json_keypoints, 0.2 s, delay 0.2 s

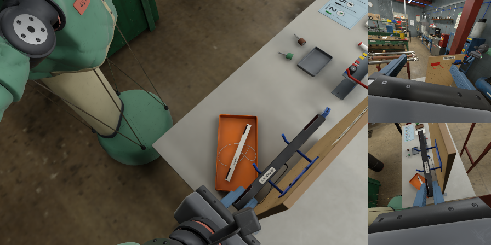R 651 -591 516, 47 56 -69, 77 -64 0, 17. L 839 22 728, 45 -89 -7, -89 -45 -10, 110. Camera 603 -654 981, -14 39 -91, 99 12 -10
{"right": {"points": [594.6, -657.9, 598.7, 636.6, -579.4, 516.2, 664.7, -602.8, 516.3]}, "left": {"points": [784.6, 128.6, 736.2, 781.1, -7.0, 721.1, 896.8, 51.0, 733.9]}}

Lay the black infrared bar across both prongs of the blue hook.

{"right": {"points": [594.9, -658.6, 598.2, 629.4, -574.0, 515.5, 672.0, -609.7, 515.5]}, "left": {"points": [785.1, 128.4, 735.7, 781.7, -7.2, 720.7, 897.3, 50.8, 733.6]}}
